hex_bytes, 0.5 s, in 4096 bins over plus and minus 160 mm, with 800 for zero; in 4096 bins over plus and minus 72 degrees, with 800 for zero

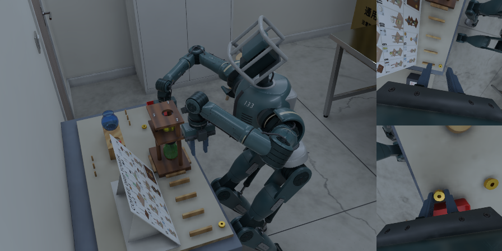R -170 1210 1616, 0 100 0, -95 0 -31, 25. L -5 938 1058, 0 100 -1, 95 0 32, 36. Base. Camera 1252, -3 61 79, 100 5 0

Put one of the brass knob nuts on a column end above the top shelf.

8017FE712800800800CFF800800800800800800ACF800800800
